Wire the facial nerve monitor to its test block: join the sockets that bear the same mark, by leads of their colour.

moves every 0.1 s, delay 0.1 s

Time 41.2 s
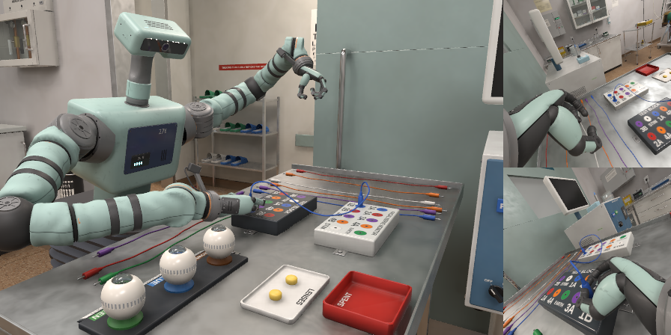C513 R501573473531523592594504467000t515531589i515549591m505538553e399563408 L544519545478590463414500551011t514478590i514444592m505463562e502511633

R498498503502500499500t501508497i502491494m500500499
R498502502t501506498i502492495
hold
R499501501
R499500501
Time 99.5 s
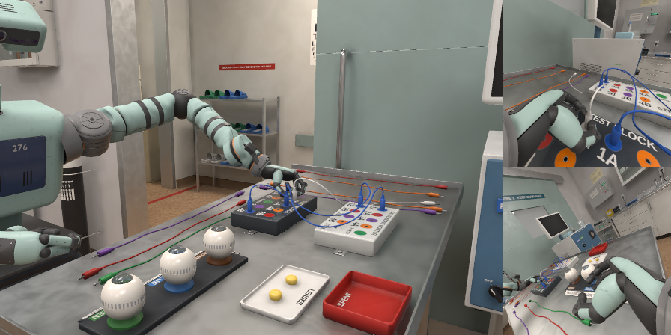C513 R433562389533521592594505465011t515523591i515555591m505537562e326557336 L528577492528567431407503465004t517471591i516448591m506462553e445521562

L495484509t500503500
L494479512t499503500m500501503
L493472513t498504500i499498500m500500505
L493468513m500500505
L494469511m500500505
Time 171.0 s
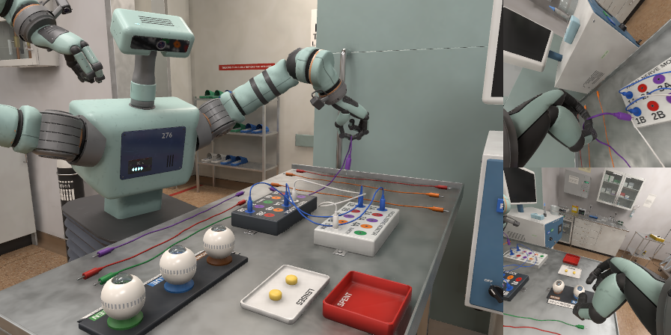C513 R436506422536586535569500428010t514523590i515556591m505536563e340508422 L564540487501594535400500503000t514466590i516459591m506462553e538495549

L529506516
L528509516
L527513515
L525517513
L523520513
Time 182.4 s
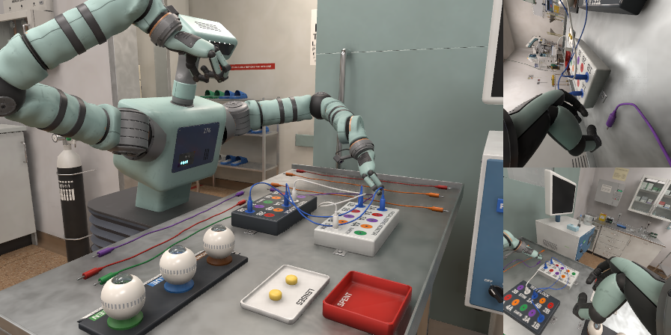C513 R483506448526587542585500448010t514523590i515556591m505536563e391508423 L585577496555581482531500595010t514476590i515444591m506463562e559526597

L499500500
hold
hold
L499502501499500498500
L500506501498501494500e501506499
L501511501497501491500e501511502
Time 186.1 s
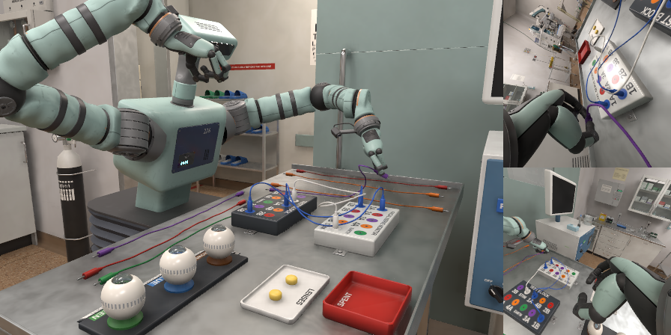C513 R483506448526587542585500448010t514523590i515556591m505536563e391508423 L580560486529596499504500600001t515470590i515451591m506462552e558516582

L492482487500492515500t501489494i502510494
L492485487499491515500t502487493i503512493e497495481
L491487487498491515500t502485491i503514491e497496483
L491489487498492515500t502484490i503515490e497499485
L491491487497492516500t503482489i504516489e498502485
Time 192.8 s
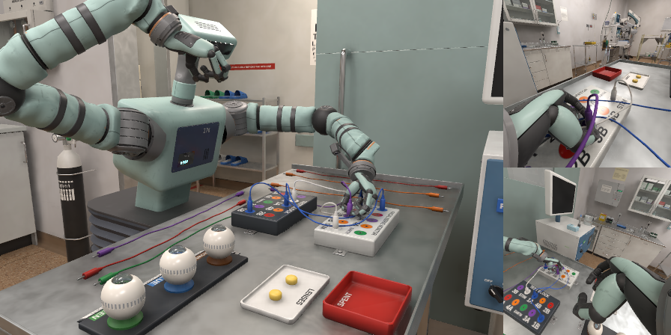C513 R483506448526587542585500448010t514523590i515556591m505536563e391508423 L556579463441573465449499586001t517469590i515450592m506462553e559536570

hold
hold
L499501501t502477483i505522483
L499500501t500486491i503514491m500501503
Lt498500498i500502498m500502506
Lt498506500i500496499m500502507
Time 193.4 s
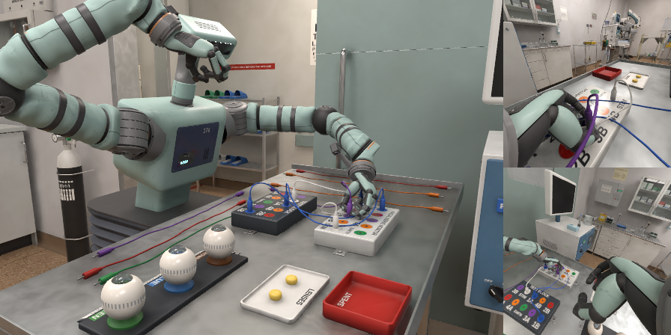C513 R483506448526587542585500448010t514523590i515556591m505536563e391508423 L556579463440573466449499586000t517470590i515450592m506463556e559536570

Lt498506500m500501506
Lt498506501i499495501m500499504
Lt499502501i499498501
hold
Lt500499500i500501500
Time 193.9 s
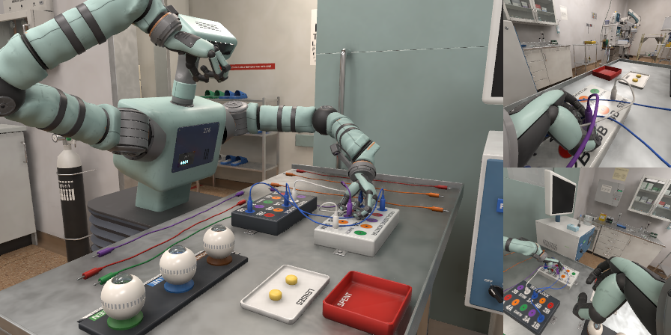C513 R483506448526587542585500448010t514523590i515556591m505536563e391508423 L556580463440573466449499586008t514475591i515446592m506463562e559535570

hold
L499497501502500497500
L498493501505500490500
L498489500508500485500
L499488500509500484500
L499488500509500484500
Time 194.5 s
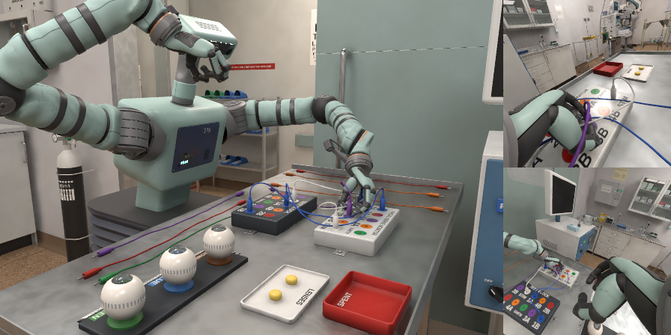C513 R483506448526587542585500448010t514523590i515556591m505536563e391508423 L556577463456586474449500586007t514475591i515446592m506463562e558522566

L499489500509500484500
L499491500510500484500
L499494501510500484500e485473480
L499496501509500484500
L499497501509500484500
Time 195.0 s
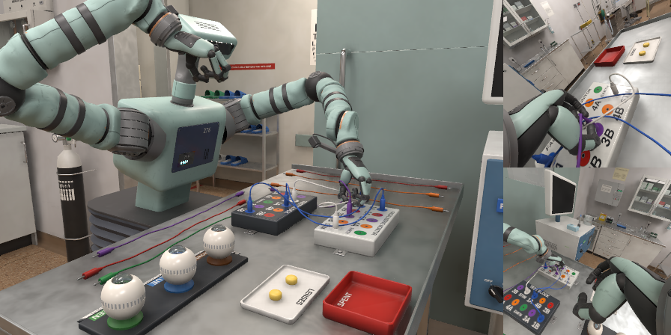C513 R483506448526587542585500448010t514523590i515556591m505536563e391508423 L557574463487599492449500586008t514475591i515446592m506463562e550506558

L499498501507500487500
hold
L499499502501500499500
hold
Lt501496500i501505500
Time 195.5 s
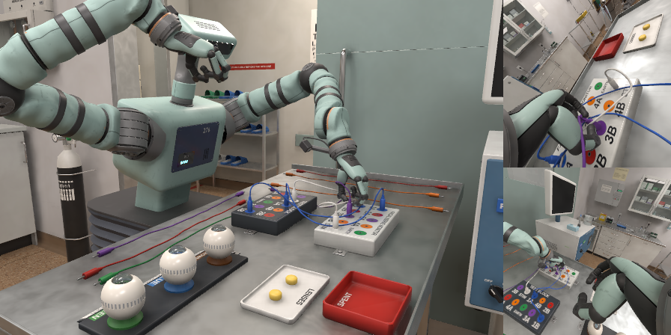C513 R483506448526587542585500448010t514523590i515556591m505536563e391508423 L557574463495600497449500586008t514475591i515446592m506463562e547503554

hold
Lt500497500i500505500
Lt500498500i500505500
Li500501500
Lt500497499i500500499
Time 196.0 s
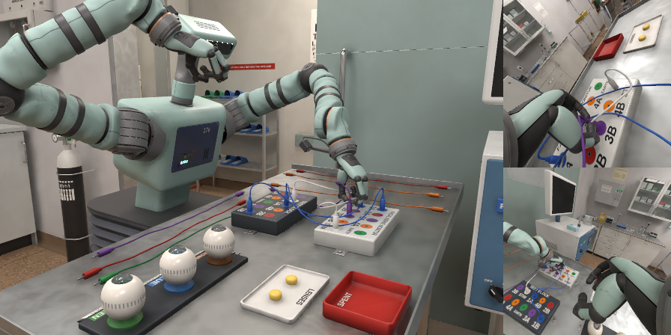C513 R483506448526587542585500448010t514523590i515556591m505536563e391508423 L557573463495600497449500586002t515472591i515452592m506463562e547503554

Lt500495499
hold
Lt500500499
Lt501497498i501505498m500500499
hold
Lm500500498
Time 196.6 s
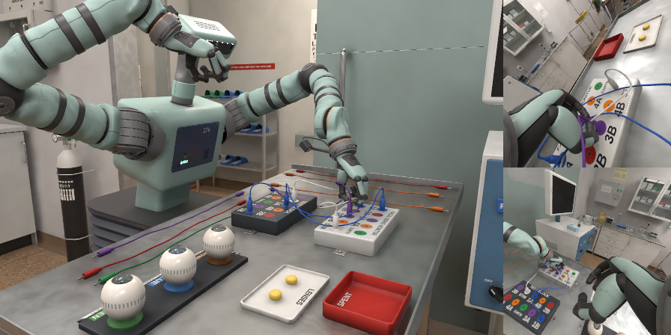C513 R483506448526587542585500448010t514523590i515556591m505536563e391508423 L557573463495600497449500586001t515471590i515451591m506463561e547503554

Lt500496498
Lt501495498i501505498
Lm500500499
Lt501494497i501506497m500500499
Lt500493497i501507497m500500499
Lt500492496i501507496m500500499
Li501508496
Lt501491496m500500499
Lt501490495i502509495
Li502510495
Lt501489494i502510494m500500499
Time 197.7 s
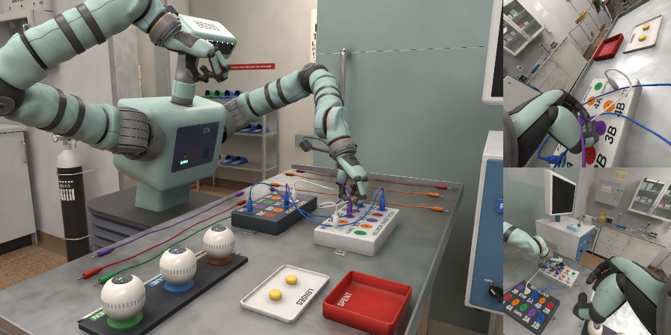C513 R483506448526587542585500448010t514523590i515556591m505536563e391508423 L557573463495600497449500586001t515471590i516451592m506463558e547503554

hold
Lt501488494i502511494
Lt502487493i503512493
hold
hold
Lt502486492i503514492m500500499
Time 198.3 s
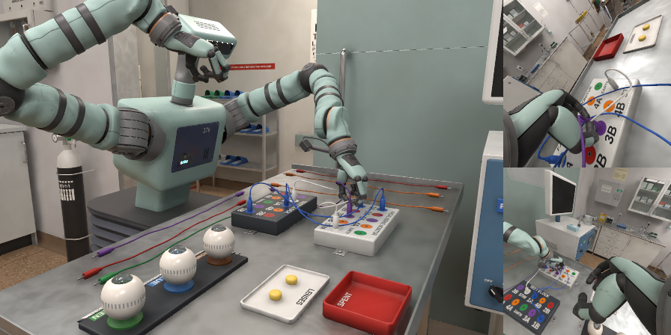C513 R483506448526587542585500448010t514523590i515556591m505536563e391508423 L557573463495600497449500586001t515471591i515451592m506463557e547503554

hold
Lt502484491i503515491
hold
Lt502483490i503516490m500500499
hold
Lt502482489i503517489
L499501501
L499502501t502481488i503518488m500500499
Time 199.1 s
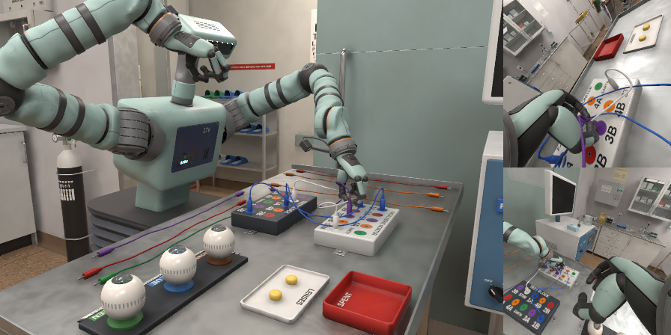C513 R483506448526587542585500448010t514523590i515556591m505536563e391508423 L557573463495600497449500586001t515470591i516451592m506463556e547503554

L499503501
L499505501t503480487i504519487
L499507501
L499509501t503479486i504520486
L499511501
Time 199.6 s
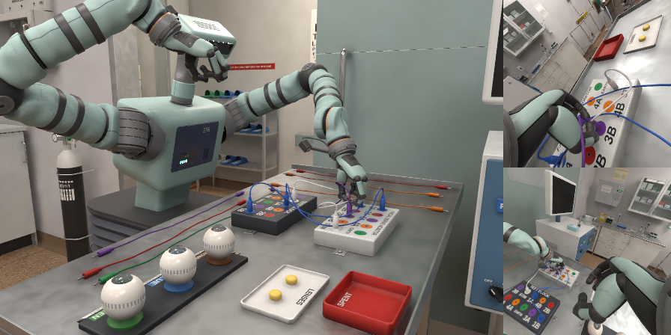C513 R483506448526587542585500448010t514523590i515556591m505536563e391508423 L556574463496600496449501586001t515471590i515451591m506463555e547503554

L500512501
L500514501t504477485i505521485m500500499
L500515501
L499513501
L498511500t504476485i505521484
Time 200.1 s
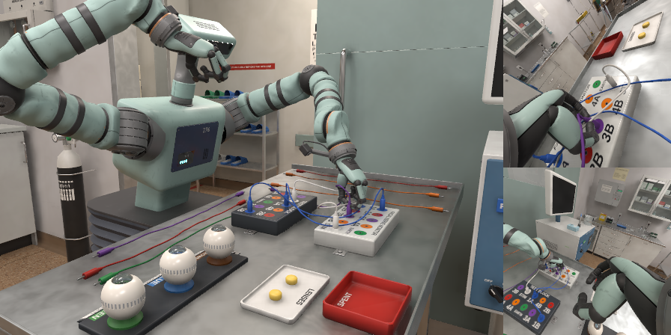C513 R483506448526587542585500448010t514523590i515556591m505536563e391508423 L557576463495600496449501586001t515471589i515451591m506463554e547505554

L498512500
L498513500t504475485i506523483m500499499
L500499500
L499496499
Lt505475482i506523481
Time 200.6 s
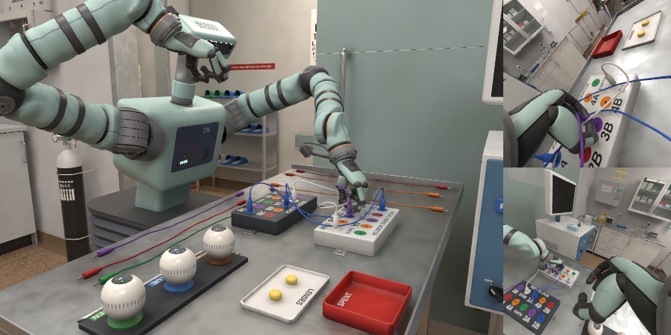C513 R483506448526587543585500448010t514523590i515556591m505536563e391508423 L557577463495600497449500586001t514471591i515452593m506462553e548505554

hold
L498498500
hold
L499498501t505474481i506523480
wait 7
Lt505474480
Lt504479486i505519485m500501501
L498498501t502492495i502506494m499501505
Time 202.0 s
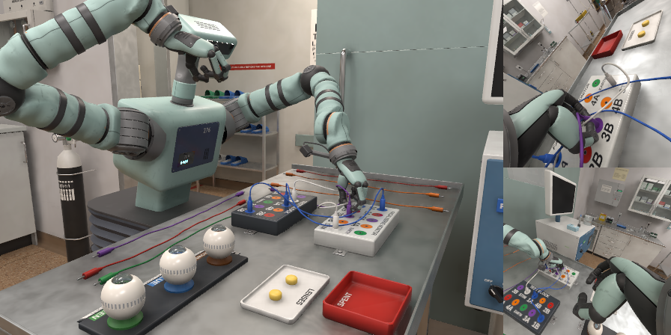C513 R483506448526587542585500448010t514523590i515556591m505536563e391508423 L557577463495600497449500586001t514470591i515452593m506462553e548504554

Lt500503499i499495498m499500506
Lt500506500i499493499m500500505
L498498500t500506500i499494500m500500502
Lm500500502
Lt500501500i500499500m500501503
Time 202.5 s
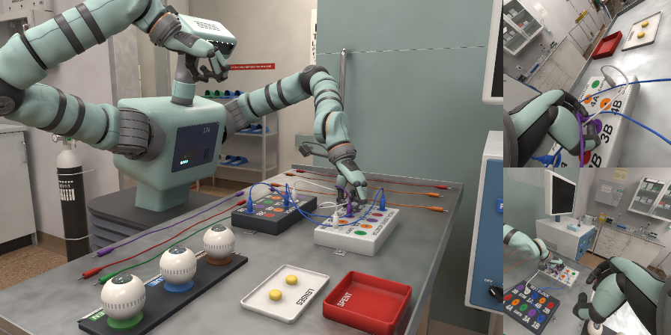C513 R483506448526587542585500448010t514523590i515556591m505536563e391508423 L556576462495600497449500586009t515476590i515445591m505463560e547504553

Li500501500
Lt500499500i500501500
L500498502
L501497503499500501500
L504495504498500503500
L507491506497500506500
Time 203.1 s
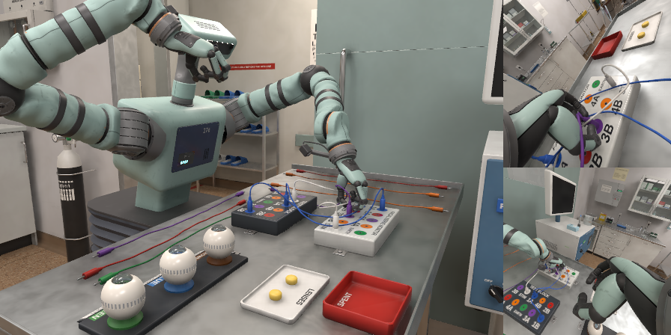C513 R483506448526587542585500448010t514523590i515556591m505536563e391508423 L557576463494600496449500586008t514475590i515446591m505464562e548505555

L510488508495500508500
L512483509493500511500
L512477510492500513500t500502500i500499500
L513470514492498512500
L513464518493496511500i500499500
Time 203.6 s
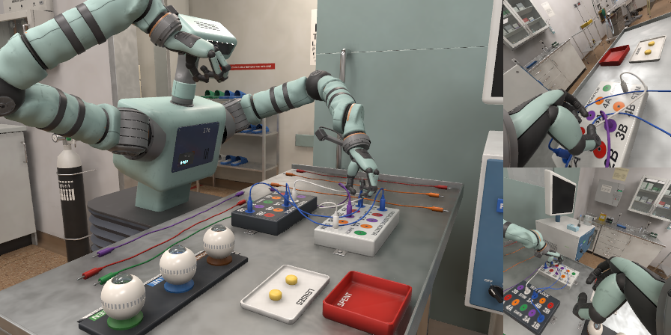C513 R483506448526587542585500448010t514523590i515556591m505536563e391508423 L563567467475596485449500586009t514476590i515445592m505464562e554509567

L512462526495494507500
L511464534498491503500
L510466539501488500500e492475534
L511469541503487497500e488473533
L512473543504486496500e486475532
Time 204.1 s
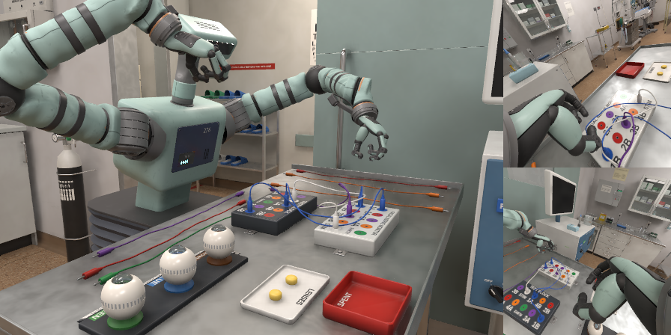C513 R483506448526587543585500448010t514523590i515556591m505536563e391508423 L570548483472593475435501576010t514477590i515445592m505464562e552499587

L512478545505485496500
R500499501 L512481546505485496500
L513484547505484497500
L513486548506484497500
L513487549507484497500
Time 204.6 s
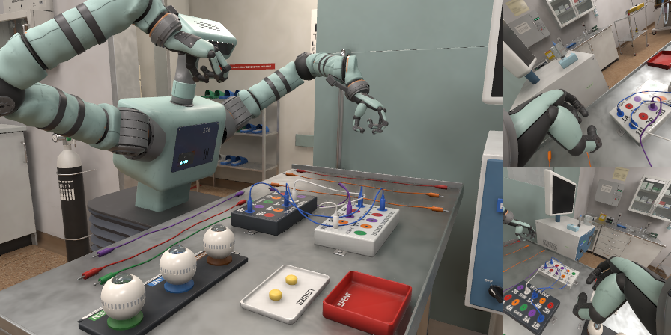C513 R483506448526587543585500448010t514523590i515556591m505536563e391508423 L578537510486596477415500552010t514477590i515445592m505464562e545491605

L513488548507484497500
L514488548506484497500
L514489548507483498500e488499521
L514490548507483498500e490501518
L514490548507484498500e494507518
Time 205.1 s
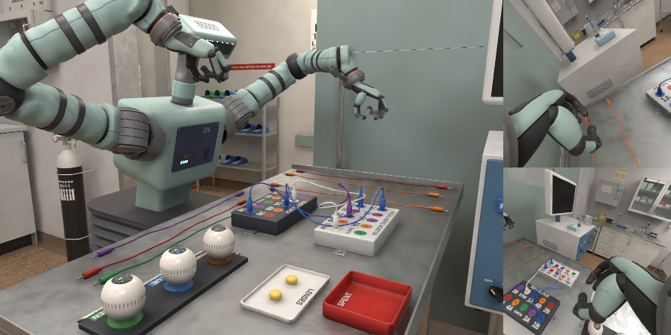C513 R483506448526587542585500448010t514523590i515556591m505536563e391508423 L585532534495599484404500527010t514477590i515445592m505464562e538492619

L514490549508484499500e496510516
L515491549508483499500e497510513
L515491547507483499500
L513492542506485500500
L510494535506488500500
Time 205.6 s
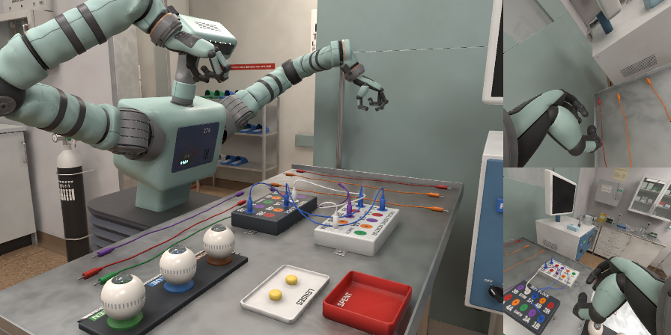C513 R483506448526587542585500448010t514523590i515556591m505536563e391508423 L594527560500600494400500497010t514477590i515445592m505464562e536497628

L507495526505491500500
L505495517503494500500
L502497509502496499500
L500498504
L499498501500500500500
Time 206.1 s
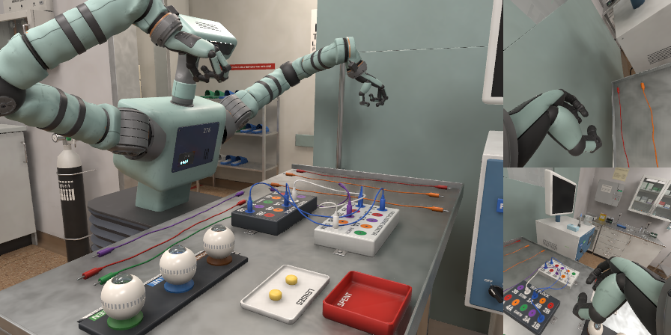C513 R483506448526587542585500448010t514523590i515556591m505536563e391508423 L597526570500600500401500485010t514477590i515445592m505464562e535498629

hold
hold
B493497506
B481492518
B469487530
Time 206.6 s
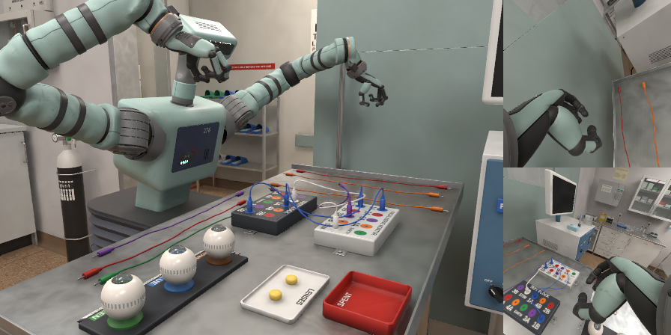C513 R484507449525587543586500449010t514523590i515556591m505536563e390508423 L596527572499600500401499484010t514477590i515445592m505464562e529498633

B458482539
B451478546
B448477549
B450478548
L503501498 B456480543
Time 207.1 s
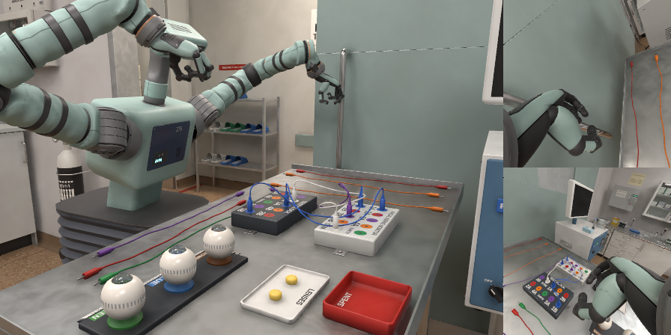C513 R470506462519587546593499464010t514523590i515556591m505536563e384508420 L560525602500600500405500468010t514477590i515445592m505464562e485498650

B465484534
B477490522
B490496509
hold
hold
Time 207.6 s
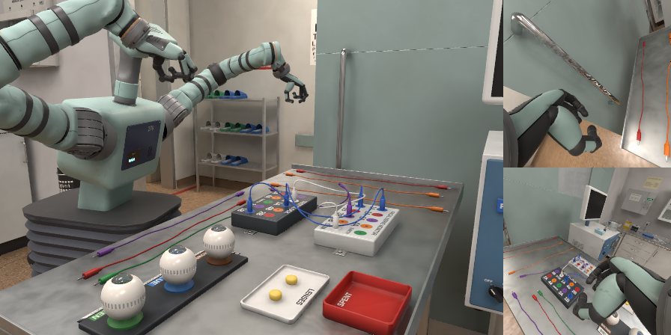C513 R463506466514587548596499472010t514523590i515556591m505536563e382508418 L540525614500600500409500459010t514477590i515445592m505464562e466498655

hold
hold
hold
hold
hold
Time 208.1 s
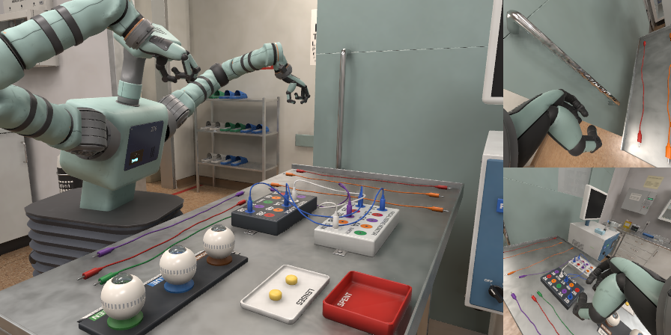C513 R463506466514587548596499472010t514523590i515556591m505536563e381508418 L541526614500600500409500459010t514477590i515445592m505464562e466498655

hold
hold
L496504493501499500500
L492510484503498501500
L491516475504497502500
